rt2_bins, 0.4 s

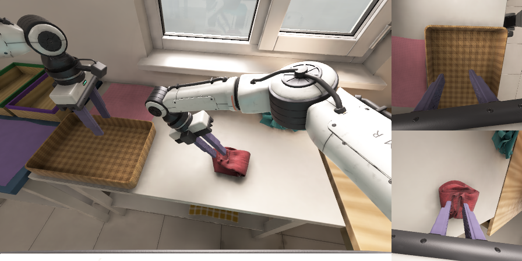R 429 -75 814, -12 -64 -76, -13 -75 65, 28. L 486 299 898, 0 1 -100, -100 -3 0, 60. Base. Head 0 52. Camera 145 1 1297, 61 0 -79, 0 -100 0

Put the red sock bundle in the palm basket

0 130 139 139 138 126 130 199 128 126 128 128 128 128 99 128 128 128 128 128
